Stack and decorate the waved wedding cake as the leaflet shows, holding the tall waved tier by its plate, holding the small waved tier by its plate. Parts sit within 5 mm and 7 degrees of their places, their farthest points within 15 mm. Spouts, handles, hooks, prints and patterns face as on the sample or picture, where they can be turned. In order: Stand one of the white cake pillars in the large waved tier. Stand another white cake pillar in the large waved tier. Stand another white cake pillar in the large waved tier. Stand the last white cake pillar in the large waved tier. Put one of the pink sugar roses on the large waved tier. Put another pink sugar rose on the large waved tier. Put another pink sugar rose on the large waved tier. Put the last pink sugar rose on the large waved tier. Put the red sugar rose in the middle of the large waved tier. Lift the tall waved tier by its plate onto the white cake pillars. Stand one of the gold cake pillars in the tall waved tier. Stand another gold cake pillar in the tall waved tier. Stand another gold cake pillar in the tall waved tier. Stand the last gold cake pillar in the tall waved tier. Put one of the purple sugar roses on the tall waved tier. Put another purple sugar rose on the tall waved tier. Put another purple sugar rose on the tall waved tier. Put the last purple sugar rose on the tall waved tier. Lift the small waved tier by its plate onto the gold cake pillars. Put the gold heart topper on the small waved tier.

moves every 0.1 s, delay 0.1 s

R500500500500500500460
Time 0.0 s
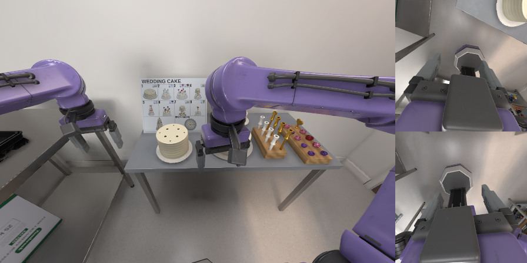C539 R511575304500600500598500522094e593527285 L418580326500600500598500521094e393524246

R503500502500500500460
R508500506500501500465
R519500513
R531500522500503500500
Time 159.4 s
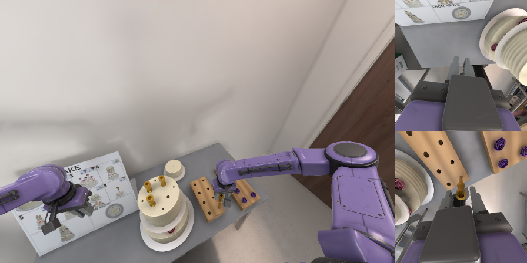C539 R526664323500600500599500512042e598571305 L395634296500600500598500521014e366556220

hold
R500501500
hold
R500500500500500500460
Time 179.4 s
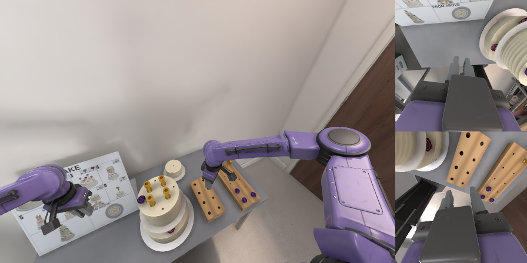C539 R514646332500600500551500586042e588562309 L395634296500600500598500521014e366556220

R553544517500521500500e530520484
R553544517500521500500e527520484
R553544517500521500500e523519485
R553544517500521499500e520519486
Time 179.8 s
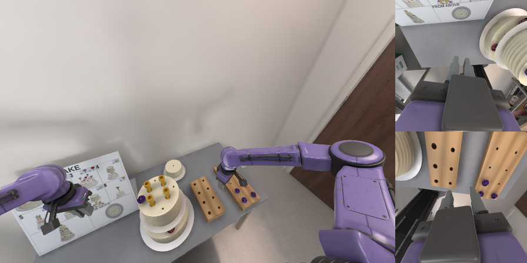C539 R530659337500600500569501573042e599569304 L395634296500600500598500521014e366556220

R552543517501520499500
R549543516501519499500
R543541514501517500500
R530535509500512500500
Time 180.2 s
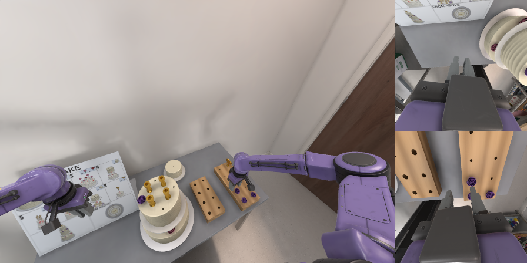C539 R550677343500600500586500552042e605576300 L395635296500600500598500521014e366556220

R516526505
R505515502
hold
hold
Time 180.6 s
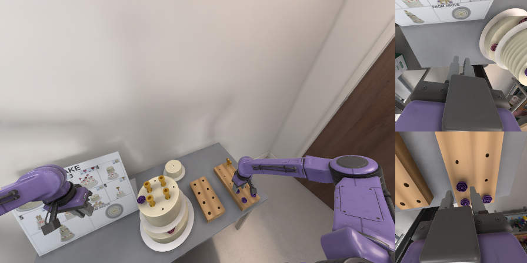C539 R555685345500600499589500545042e604579300 L395635296500600500598500521014e366556220

R500500500
hold
R500501500
R500505500
R501511500
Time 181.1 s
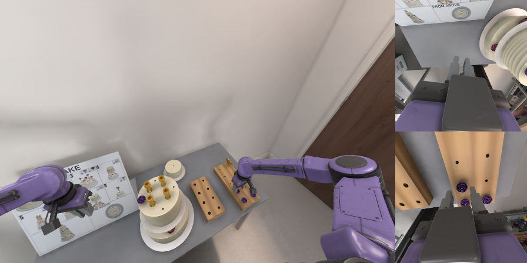C539 R555686345500600500589500545042e604579300 L395635296500600500598500521014e366556220

R501517500e496509503
R501520500e495512503
R500519501e495512503
R501515500e495508503
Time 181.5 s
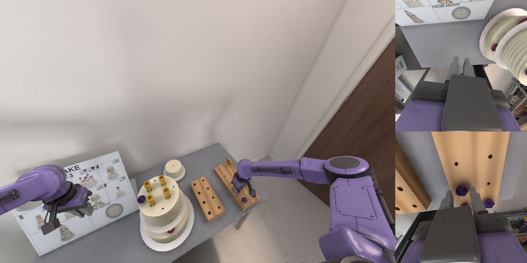C539 R556691345500600499589500545042e603582301 L395634296500600500598500521014e366556220

R501510500e497504502
R500504500501500500500
hold
hold
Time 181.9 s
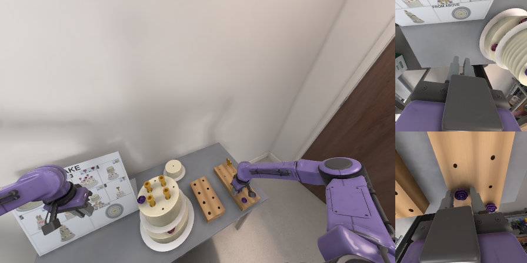C539 R556694345500600500589500545042e601584302 L395635296500600500598500521014e366556220

hold
R500500500500500500484
hold
hold
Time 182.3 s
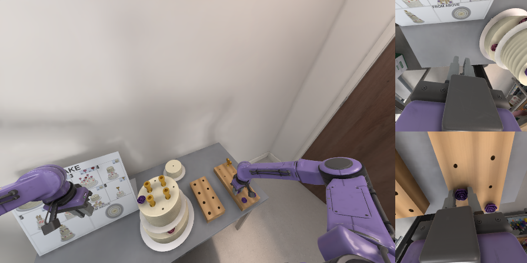C539 R556694345500600500589500545028e601584302 L395634296500600500598500521014e366556220

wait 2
R500500499500500500497
R500499499
R500493500
R500484500
R500467500
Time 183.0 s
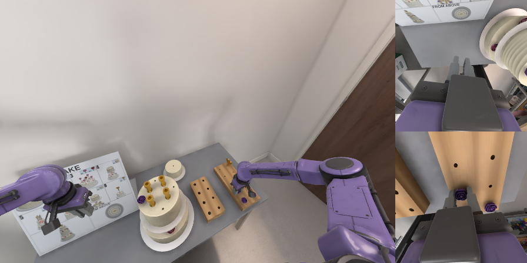C539 R556693345500600500589500545028e602583302 L395634296500600500598500521014e366556220

R497453500
R485445498e511480490
R471445495
R457450493
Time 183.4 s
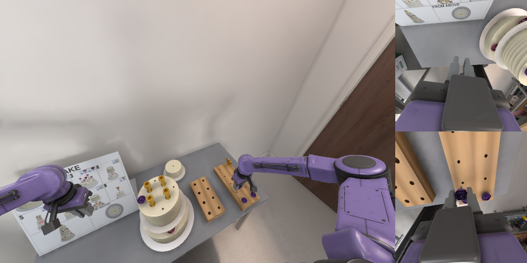C539 R553678345500600501589500545028e606577299 L395634296500600500598500521014e366556221

R448454493
R444457492
R443457492e472479519
R443457491e471481518
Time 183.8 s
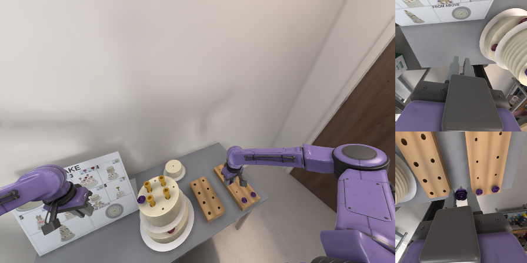C539 R536662342500600501589499545028e601571302 L395635296500600500598500521014e366556220

R444458491
R443458491
R443458491
R443458492e458476513
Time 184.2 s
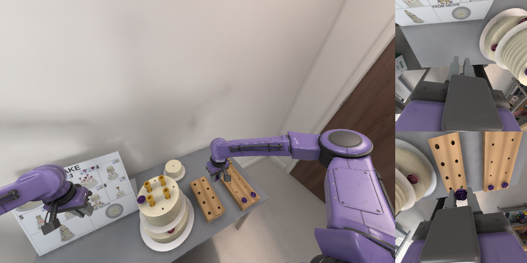C539 R517648339500600501589499545028e590563308 L395634296500600500598500521014e366556220

R443458492e458478510
R444458491e457480508
R444457491e455479505
R444457491e454479502
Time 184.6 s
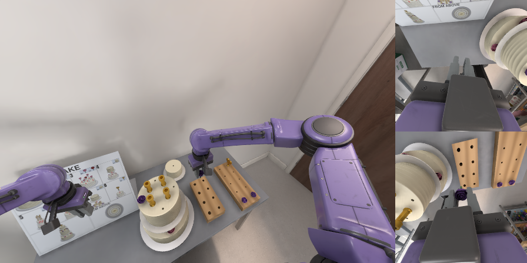C539 R498633337501600500589499545028e576555312 L395634296500600500598500521014e366556220

R443458491e452480500
R443458491e451482497
R442458492e450484494
R442462491e447487492
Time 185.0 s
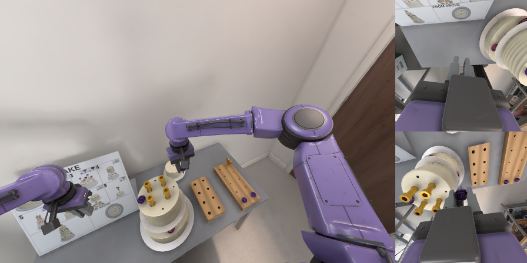C539 R478619334501600500589499545028e560548312 L395634296500600500598500521014e366556220

R441469491e445492490
R441489491e444503491
R444511492e446514492
R457529494e458521496
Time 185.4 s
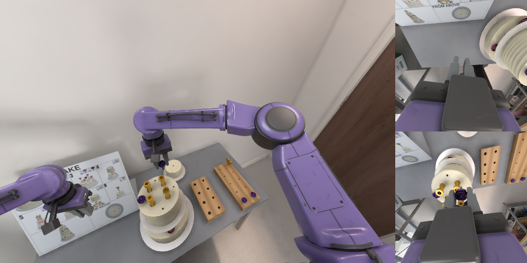C539 R458610331501600500589499545028e541545310 L395634296500600500598500521014e366556221

R472537496e472522499
R487534499e487518502
R496528500
R501516501
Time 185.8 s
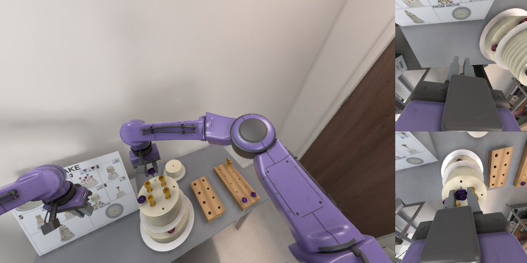C539 R449621329501600500589499545028e529552308 L395634296500600500598500521014e366556220

R501508500
hold
hold
hold
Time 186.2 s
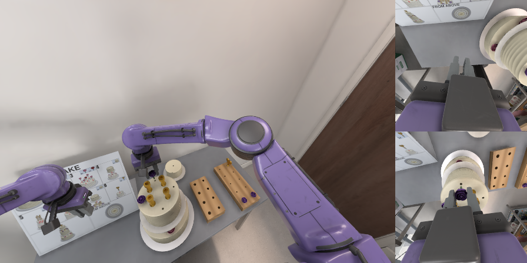C539 R448624329500600500589500545028e528553309 L395634296500600500598500521014e366556220

R501503500
R501507500
R500512499
R500515499
R500516499
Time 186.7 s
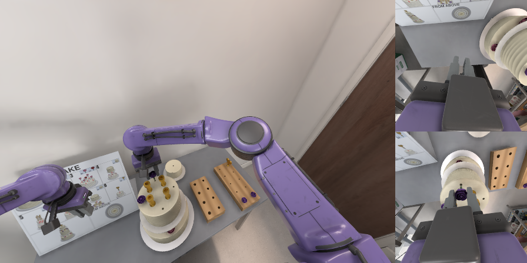C539 R448626329500600500589500545028e528554309 L395634296500600500598500521014e366556220

R500516500
R500516500
R500516500
R500514500e501510503
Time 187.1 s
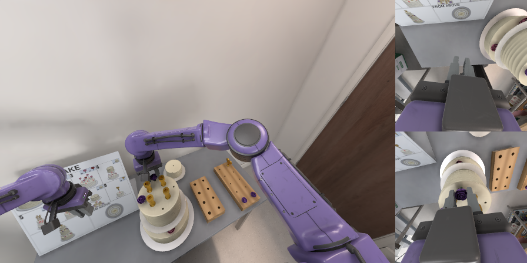C539 R448631329500600500589500545028e527556310 L395634296500600500598500521014e366556220

R500512500
hold
hold
hold
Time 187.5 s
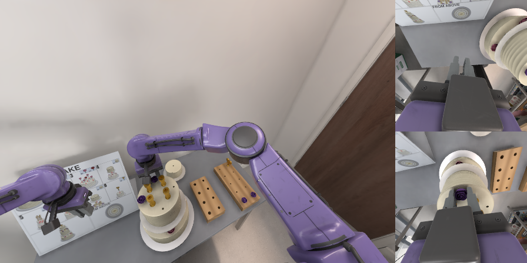C539 R448635329500600500589500545028e527559310 L395634296500600500598500521014e366556220

hold
R500501499499500500511
R500500499
R500499500
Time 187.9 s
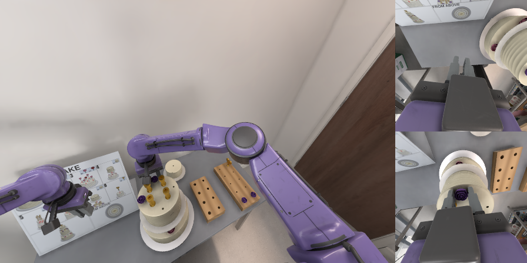C539 R448635329500600500589500545039e527559310 L395634296500600500598500521014e366556220

R501497500
R501492500
R500485500
R500470500
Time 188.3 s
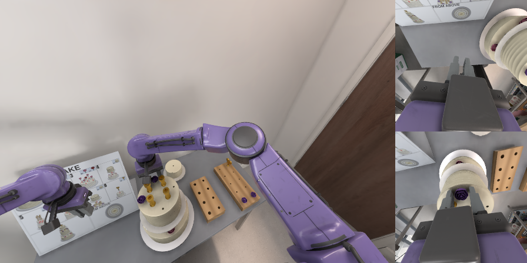C539 R449635329500600500589500545039e528559310 L395634296500600500598500521014e366556220

R502456501
R513450500e518475498
R528455500
R546472501
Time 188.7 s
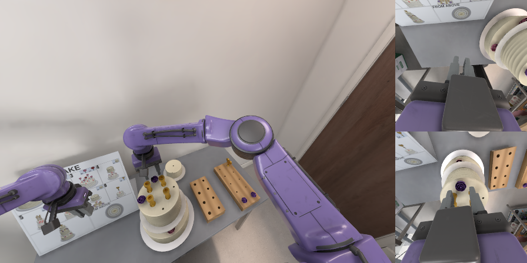C539 R450622329500600500589500545039e530552309 L395634296500600500598500521014e366556220

R559489502500500500500e558483507
R566507502e563492507
R566518502e562501506
R563529501e557507504
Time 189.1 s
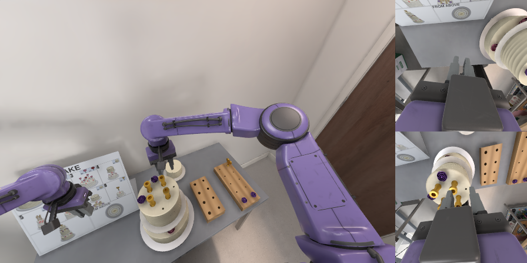C539 R467616330499600500589500545039e547546311 L395634296500600500598500521014e366556220

R559536501e553513503
R558541501e550516501
R557542501e548519499
R556542501e547520496
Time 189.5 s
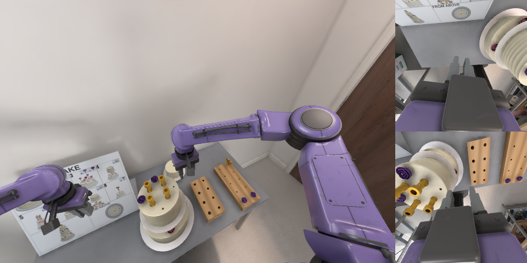C539 R487627330500600500589500545039e566549312 L395634296500600500598499521014e366556220

R556542500e547521493
R556542500e544524491
R556541500e543524488
R555541501e543524485
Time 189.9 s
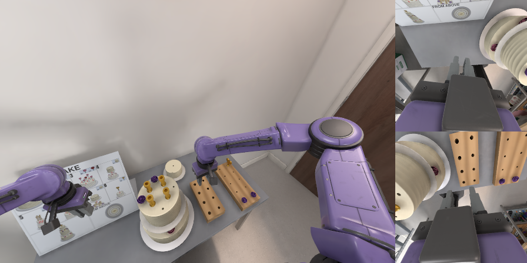C539 R506641331499600500589500545039e582556310 L395634296500600500598500521014e366556220

R555541501e539523483
R555541501e539523480
R555541500e538523477
R556541501
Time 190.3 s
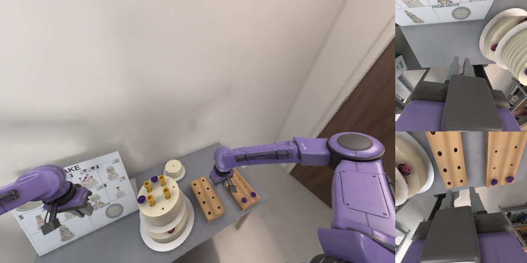C539 R525655331500600500589500545039e597565305 L395634296500600500598500521014e366556220

R556541501
R556541501
R555540501
R552539501
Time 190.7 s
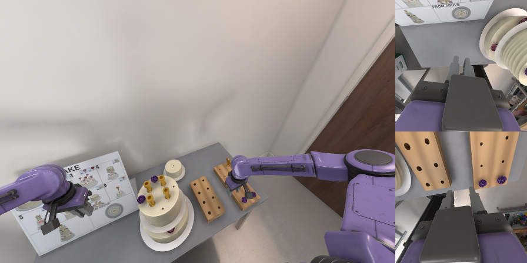C539 R544669332500600500589500545039e608572296 L395634296500600500598500521014e366556220

R547536501
R534530500e509513488 Le500499500
R520523500
R508513500
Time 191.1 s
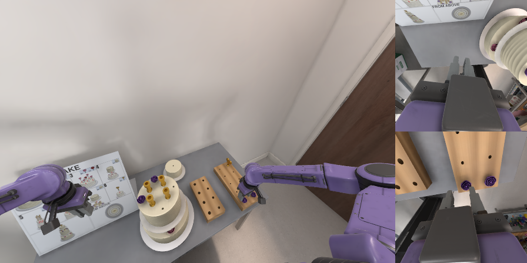C539 R560682332500600500589500545039e613576290 L395634296500600500598500521014e366556220

R503506501
hold
R500500500
hold
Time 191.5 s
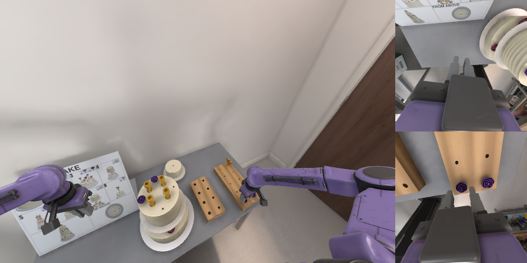C539 R563685332500600500589500545039e613578290 L395634296500600500598500521014e366556220

hold
R500505500
R500511500
R500517500
R500520501
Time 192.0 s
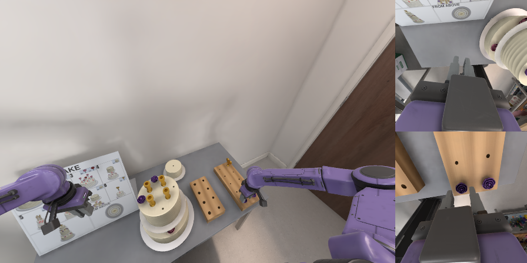C539 R563687332500600500589500545039e613578291 L395634296500600500598500521014e366556220

R501519500
R500515500
R500509499
R500504500
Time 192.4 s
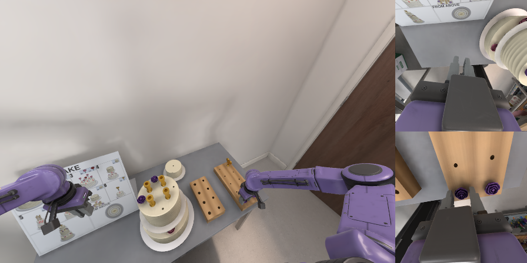C539 R563693332500600500589500545039e610580294 L395634296500600500598500521014e366556220

hold
hold
hold
R500500500500500500486
hold
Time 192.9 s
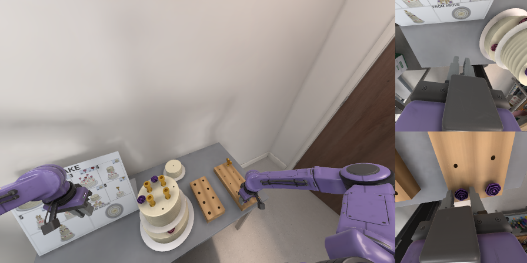C539 R563694332500600500589500545039e610581294 L395634296500600500598500521014e366556220

hold
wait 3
R500496500
R500490500
R500478500
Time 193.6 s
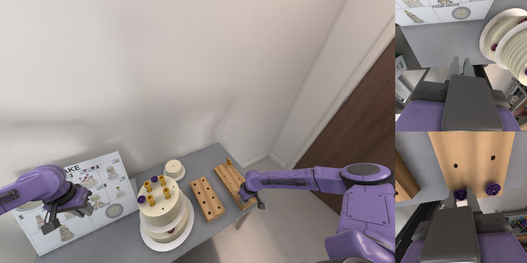C539 R563694332500600500589500545028e610581294 L395634296500600500598500521014e366556220

R499463500
R490453497e515488482
R476450492
R462453487
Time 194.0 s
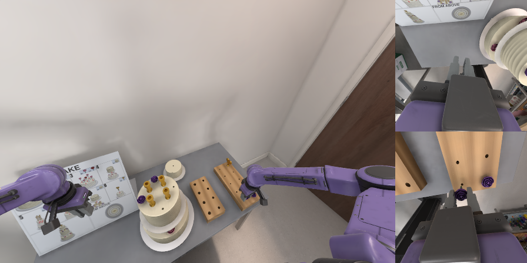C539 R561681332500600500589500545028e614577290 L395634296500600500598500521014e366556220

R452456485
R447460483
R445462482e479483523
R445462482e474482525
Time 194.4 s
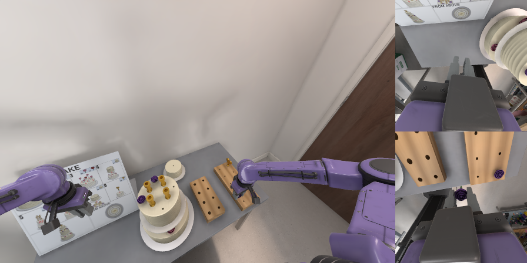C539 R545666326500600500589500545028e612572292 L395634296500600500598500521014e366556220

R446462482e472481525
R446462482
R446462482
R445463482
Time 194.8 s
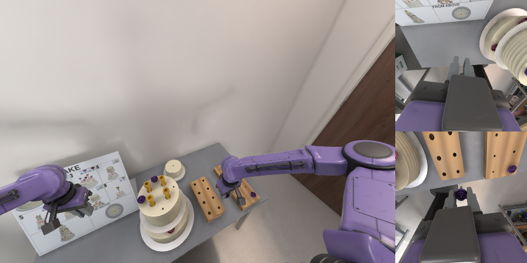C539 R529655321500600500589500545028e603566300 L395634296500600500598500521014e366556220

R446463482e457474520
R446463482e456475517
R446462482e455475513
R446462483e452474510
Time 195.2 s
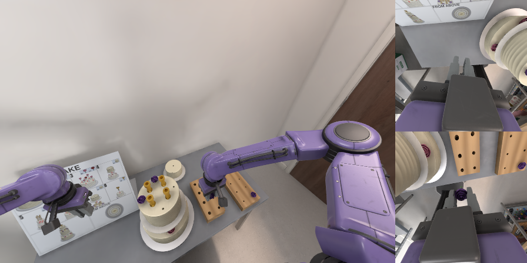C539 R508641314501600500589499545028e588556308 L395634296500600500598500521014e366556220

R445462483e452476507
R445463483
R444464482
R443467481e448480497
